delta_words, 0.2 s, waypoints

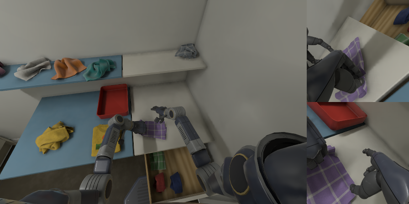R 35 718 405, -9 99 -6, -48 1 88, 96, tips 14 21 124, 25 135 106, 4 142 112, -12 71 122, -28 105 102. L -80 772 325, 6 98 17, -100 6 0, 0, tips 13 -33 124, 17 -47 124, 4 -46 125, -12 -47 122, -27 -49 109. Base. Head -10 52. Camera 1549, 0 79 61, 100 0 0

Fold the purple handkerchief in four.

R right 11 down 2 near 17 cw 7 close 1t500500500i500500500r500500500l500500500 L down 1t504481494i502511495m501506497r500500500l500500500 B500499500
